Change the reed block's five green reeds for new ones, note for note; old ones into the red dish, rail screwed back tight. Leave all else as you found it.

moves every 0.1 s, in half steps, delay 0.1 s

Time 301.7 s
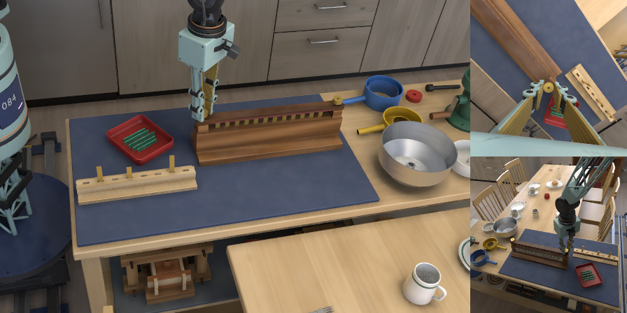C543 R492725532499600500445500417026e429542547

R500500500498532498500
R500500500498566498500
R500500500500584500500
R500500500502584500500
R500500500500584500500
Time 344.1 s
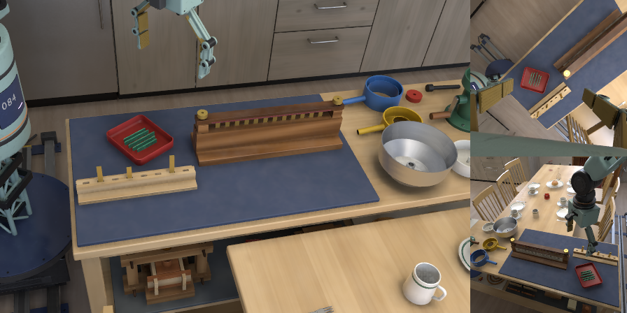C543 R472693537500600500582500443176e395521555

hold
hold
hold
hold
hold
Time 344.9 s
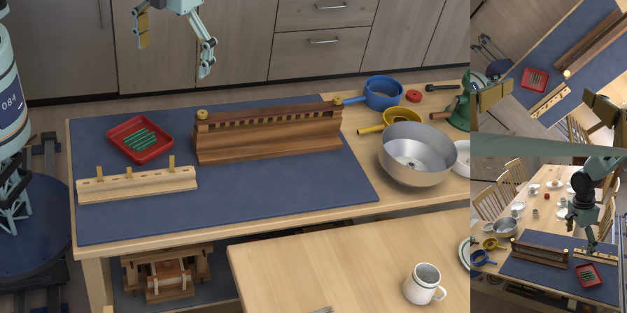C543 R472693537500600500582500443176e396521555

done
